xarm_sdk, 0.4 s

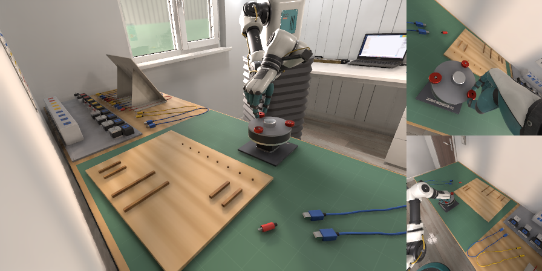R 582 -369 108, 1 1 -100, 45 -89 -1, 10, tips 15 29 124, 15 64 126, 7 45 63, -10 43 56, -22 41 51. Base. Camera 1175 -650 387, -87 12 -48, 19 98 -9
arm.set_servo_cartesian([581.5, -369.2, 108.5, -179.6, -0.7, 26.6])
arm.set_gripper_position(88)
arm.move_thumb(14.6, 29.5, 124.4)
arm.move_index(15.0, 64.1, 125.6)
arm.move_middle(6.9, 44.7, 62.7)
arm.move_ring(-10.1, 43.3, 55.8)
arm.move_little(-21.9, 41.4, 51.1)
base.move(0.0, 0.0, 0.0)

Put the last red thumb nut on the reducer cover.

arm.set_servo_cartesian([581.7, -368.0, 109.4, -179.8, 0.1, -18.7])
arm.set_gripper_position(0)
arm.move_thumb(16.4, 42.4, 121.0)
arm.move_index(17.1, 50.5, 121.6)
arm.move_middle(6.8, 44.2, 63.0)
arm.move_ring(-10.3, 43.6, 55.6)
arm.move_little(-21.5, 41.4, 51.1)
base.move(0.0, -0.1, 0.0)
